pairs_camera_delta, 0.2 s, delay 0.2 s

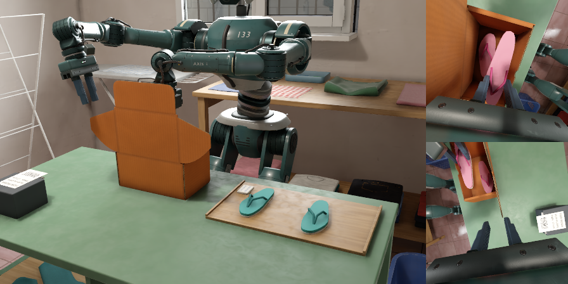R -369 -130 1333, 27 94 19, -47 30 -83, 32. L -135 -32 1330, 2 95 32, 47 -30 83, 32. Base. Camera 565, -3 -94 -33

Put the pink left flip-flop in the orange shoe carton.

R: position x=+0 y=+0 z=+0 | L: position x=+2 y=+24 z=+10 rotation rx=+0.8 ry=+0.1 rz=-0.5 grip=-5 | base forward=+0 left=+0 turn_left=+0.0
